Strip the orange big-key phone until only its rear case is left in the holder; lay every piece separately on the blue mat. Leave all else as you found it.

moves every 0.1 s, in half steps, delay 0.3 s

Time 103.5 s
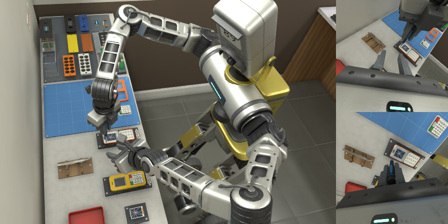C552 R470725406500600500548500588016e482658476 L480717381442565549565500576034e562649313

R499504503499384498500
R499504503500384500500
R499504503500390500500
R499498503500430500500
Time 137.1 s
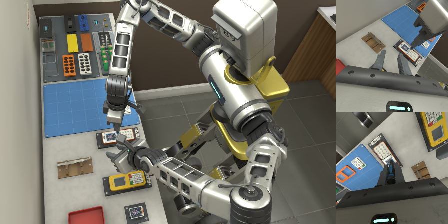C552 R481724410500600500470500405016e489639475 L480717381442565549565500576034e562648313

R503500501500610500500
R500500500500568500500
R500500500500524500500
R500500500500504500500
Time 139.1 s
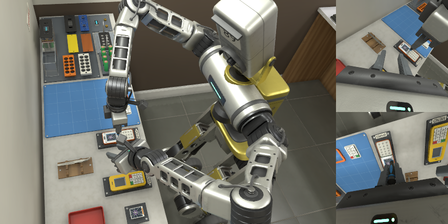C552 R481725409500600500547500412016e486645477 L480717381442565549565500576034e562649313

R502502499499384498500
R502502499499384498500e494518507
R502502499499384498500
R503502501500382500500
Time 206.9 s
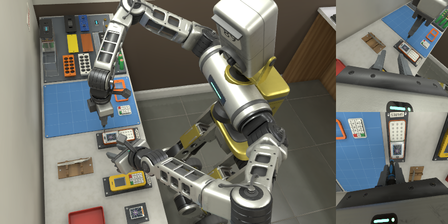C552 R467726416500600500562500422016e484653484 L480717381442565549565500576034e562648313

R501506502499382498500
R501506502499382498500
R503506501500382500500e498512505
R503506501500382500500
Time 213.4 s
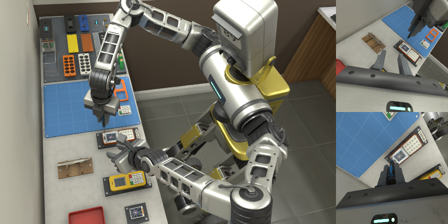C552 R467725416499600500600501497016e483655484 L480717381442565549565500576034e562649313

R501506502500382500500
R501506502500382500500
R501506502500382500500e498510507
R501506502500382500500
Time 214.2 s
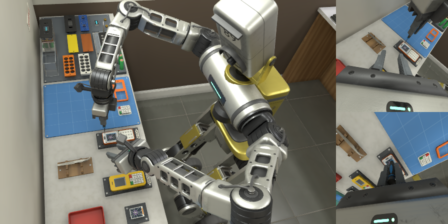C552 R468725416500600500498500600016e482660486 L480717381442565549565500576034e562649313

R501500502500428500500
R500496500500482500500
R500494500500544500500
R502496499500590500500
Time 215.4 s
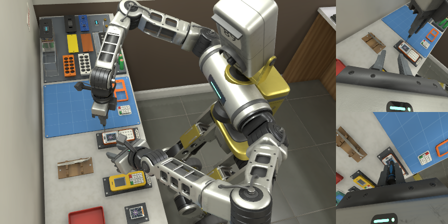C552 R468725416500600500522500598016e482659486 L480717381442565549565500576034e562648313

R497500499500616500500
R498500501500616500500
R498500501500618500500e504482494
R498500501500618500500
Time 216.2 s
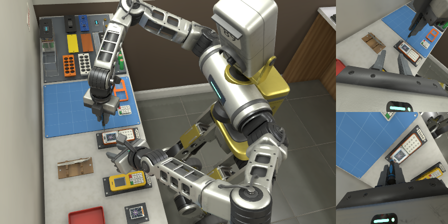C552 R467724416500600500588500453016e484652484 L480717381442565549565500576034e562649313

R501498502500618500500
R501500502500616500500
R501498502500616500500e509476490
R501500502502616499500
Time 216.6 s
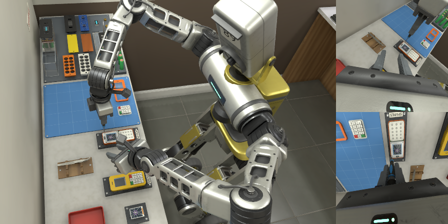C552 R467724416500600500521500402016e485648483 L480717381442565549565500576034e562649313

R501498502502616499500
R501500502500618500500
R503500501500618500500
R503500501500608500500
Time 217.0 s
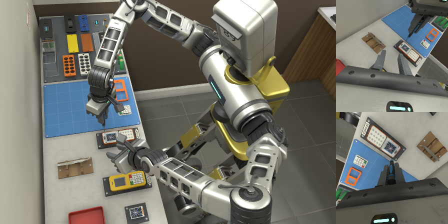C552 R467724417500600500439500421016e487644481 L480717381442565549565500576034e562649313

R502500499500568500500
R500498500500526500500
hold
hold
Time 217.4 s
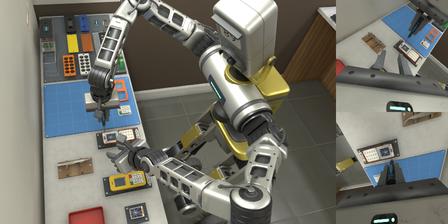C552 R467724417500600500402500482016e489640480 L480717381442565549565500576034e562649313

hold
R500508500
R499516498502490499500e498504490
R499512498502450499500
R497506499500408500500
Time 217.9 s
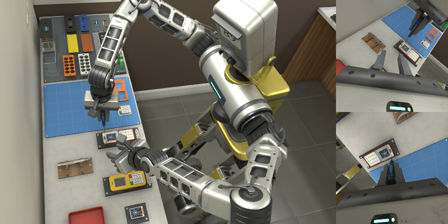C552 R467724417500600500400500494016e489640479 L480717381442565549565500576034e562649313

R498506501498388501500
R498506501498384501500
R497506499500382500500
R497506499500382500500
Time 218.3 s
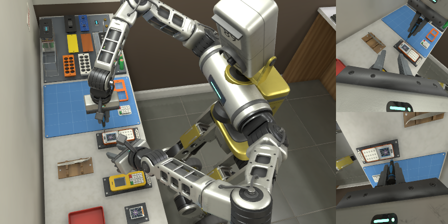C552 R467725417500600501413501451016e487643480 L480717381442565549565500576034e562649313

R497506499500382500500e492520507
R497506499500382500500
R499506498500382500500
R500506500499382498500
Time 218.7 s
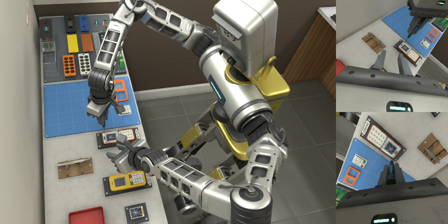C552 R467725416500600501481501402016e485648482 L480717381442565549565500576034e562649313

R500506500499382498500e495518508
R500506500499382498500
R500506500500382500500
R500506500500382500500
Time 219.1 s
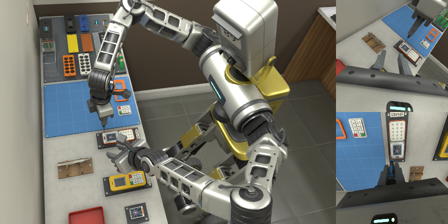C552 R467725416500600501554501416016e484651483 L480717381442565549565500576034e562649313

R500506500499382498500e498510505
R501506502499382498500
R501506502500382500500
R501506502500382500500
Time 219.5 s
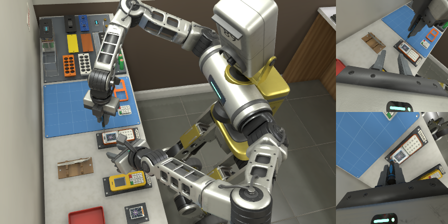C552 R467725416500600501599500486016e483655484 L480717381442565549565500576034e562649313

R501506502499382498500
R501506502499382498500
R501506502500382500500e498510507
R500506504498382501500
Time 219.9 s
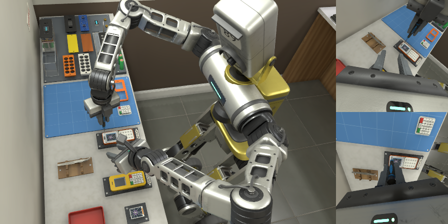C552 R467725416500600501575500567016e482657485 L480717381442565549565500576034e562649313

R499506503499382498500
R499506503499382498500e498510501
R499506503500382500500
R499506503500390500500
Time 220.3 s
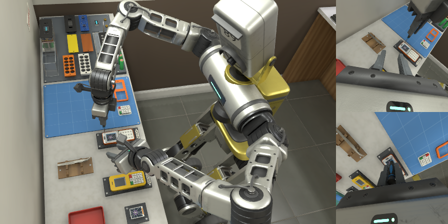C552 R468725416500600500497500600016e482660486 L480717381442565549565500576034e562649313

R499500503500430500500
R498496501500480500500
R500496500500542500500
R502496499500590500500
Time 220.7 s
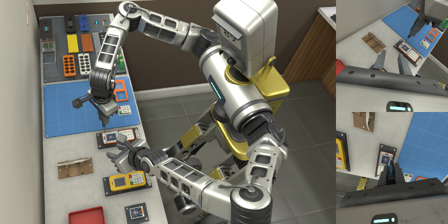C552 R467725417500600500420500559016e482662487 L480717381442565549565500576034e562649313

R502498499500612500500e503482497
R501498497500616500500
R499498496501618502500
R499500498500618500500
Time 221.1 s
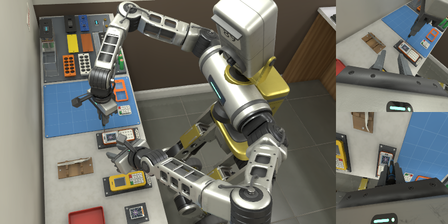C552 R467725417500600500440500580016e482661487 L480717381442565549565500576034e562649313

R499500498500616500500
R499500498500616500500e503486497
R499498498500618500500
R497498499500618500500
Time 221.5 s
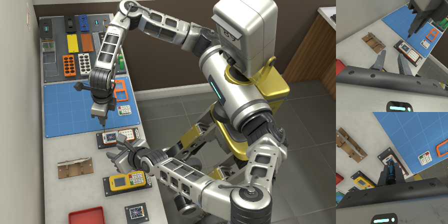C552 R467725416500600500522500598016e482658486 L480717381442565549565500576034e562649313

R497500499501616502500
R497500499501616502500e504484494
R500500500500616500500
R498498501500618500500e507478495
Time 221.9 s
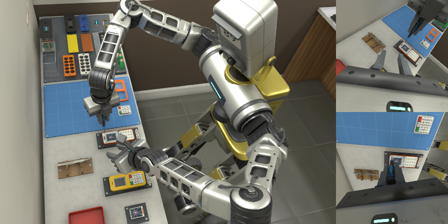C552 R467724416500600500589500546016e483656485 L480717381442565549565500576034e562649313

R498500501500618500500
R498498501500616500500
R499500503500616500500
R499500503500618500500
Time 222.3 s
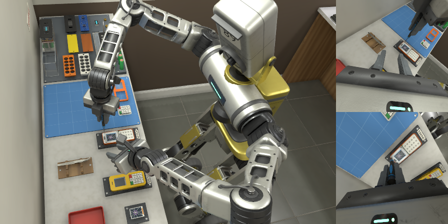C552 R467724416500600500593500462016e484652484 L480717381442565549565500576034e562649313

R501500502500618500500e507478491
R501500502502616499500
R499498503503616501500
R499498503501616502500
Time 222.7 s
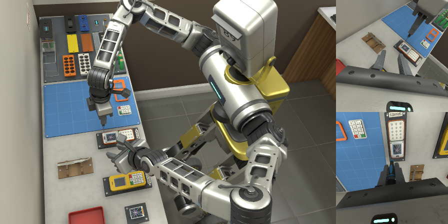C552 R466724416500600500520500402016e485648483 L480717381442565549565500576034e562649313

R503498501500616500500
R503500501500618500500e504492499
R503500501500618500500
R501500502500608500500
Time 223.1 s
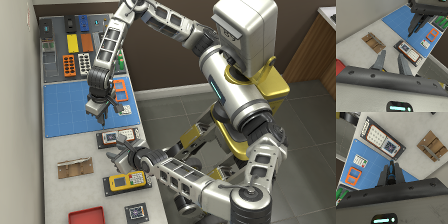C552 R466724417500600501448500415016e486644481 L480717381442565549565500576034e562649313

R500500500500568500500
R502500499500526500500
hold
R500500500
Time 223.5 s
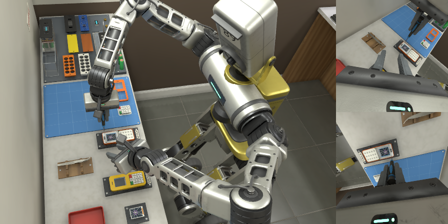C552 R467724417500600500402500483016e488642480 L480717381442565549565500576034e562649313

hold
hold
R500506500
R502512499500492500500
R501512497500452500500
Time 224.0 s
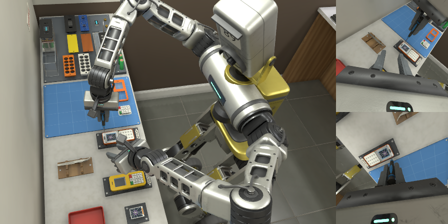C552 R467724417500600500400500494016e488641480 L480717381442565549565500576034e562649313

R499504498500408500500
R498504501500388500500
R498504501500382500500
R498504501500382500500
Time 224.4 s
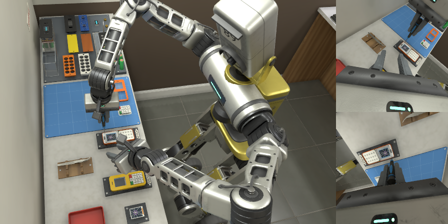C552 R467725417500600500404500471016e487643480 L480717381442565549565500576034e562649313

R497504499500382500500
R499504498500382500500e493518505
R499504498500382500500
R499504498500380500500
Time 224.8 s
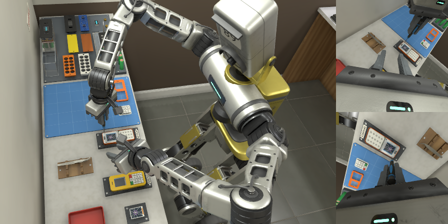C552 R467725416500600500460500409016e485648482 L480717381442565549565500576034e562649313

R499504498499380498500
R499504498499382498500e496516506
R502504499497382499500
R502504499497382499500
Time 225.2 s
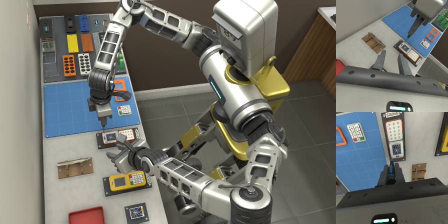C552 R467725416500600501554501416016e483653483 L480717381442565549565500576034e562649313

R502504499499382498500
R502504499500382500500e496514501
R502504499500382500500
R503504501499382498500
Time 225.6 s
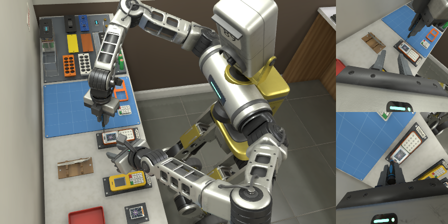C552 R467725416500600500597500476016e483655485 L480717381442565549565500576034e562649313

R503504501499382498500e498512505
R503506501500380500500
R501504502500380500500
R501504502499382498500
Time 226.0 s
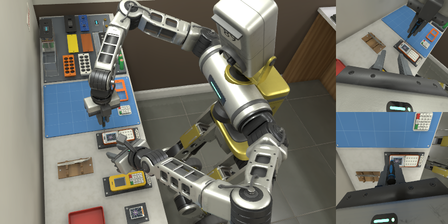C552 R467725416500600500581500558016e482658485 L480717381442565549565500576034e562649313

R499506503499382498500e499506503
R499506503500382500500
R499506503500382500500
R499506503500380500500
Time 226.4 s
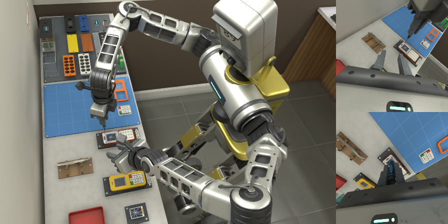C552 R468725416500600500508500600016e482661486 L480717381442565549565500576034e562649313

R499504503500388500500
R499500503500430500500
R498496501500482500500
R500494500500544500500
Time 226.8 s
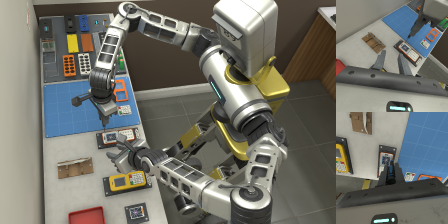C552 R467725417500600500423500563016e481663487 L480717381442565549565500576034e562649313

R501494497500590500500e502484495
R501498497502612499500
R501498497500616500500
R502500499500616500500
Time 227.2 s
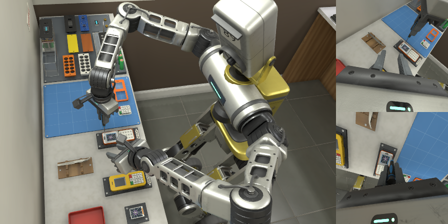C552 R467724417500600500432500573016e482663487 L480717381442565549565500576034e562649313

R500500500500616500500e503484497
R499500498500618500500
R499498496500618500500
R499500498500616500500
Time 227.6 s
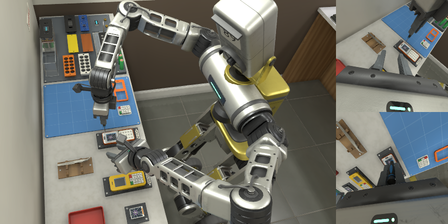C552 R468724416500600500510500599016e482660487 L480717381442565549565500576034e562649313

R497500499500616500500
R497500499500616500500
R497498499500616500500e504482494
R498498501500618500500
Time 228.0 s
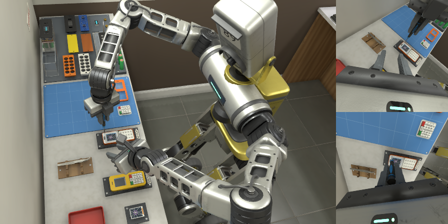C552 R467724416500600500582500557016e482657486 L480717381442565549565500576034e562649313

R498500501500618500500
R498500501502616499500
R498500501502616499500e506480493
R498500501501616502500
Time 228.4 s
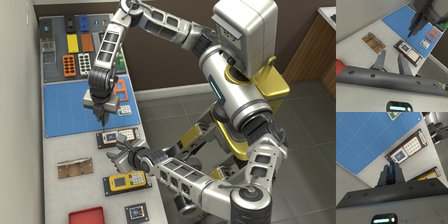C552 R467724416500600500596500473016e483654485 L480717381442565549565500576034e562649313

R499498503501616502500
R501498502500618500500
R501500502500618500500
R501500502500616500500e508478493
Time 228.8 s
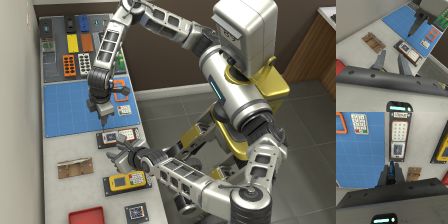C552 R466724416500600500533500405016e484650483 L480717381442565549565500576034e562649313

R501500502500616500500
R501498502500616500500
R501500502500616500500
R503500501500616500500
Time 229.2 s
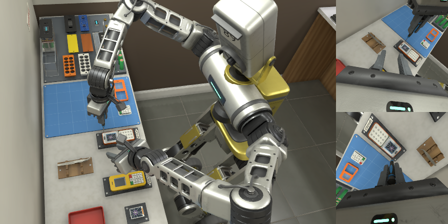C552 R466724417500600500458500409016e485647483 L480717381442565549565500576034e562649313

R503500501500610500500
R503498501500570500500e509482490
hold
R500500500500504500500
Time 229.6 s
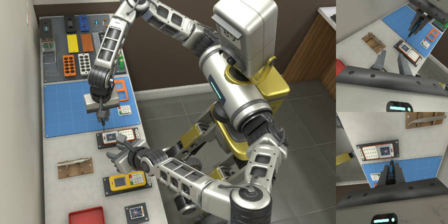C552 R467724417500600500402500481016e488642480 L480717381442565549565500576034e562649313

hold
hold
hold
R499506498
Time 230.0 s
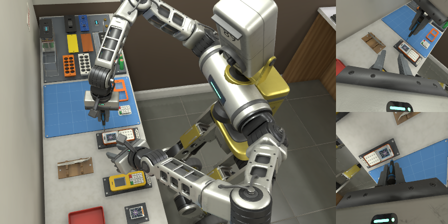C552 R467724417500600500400500493016e488640480 L480717381442565549565500576034e562649313

R499514496500492500500
R499512498500452500500
R500504500500408500500
R500504500499386498500
R500504500500382500500
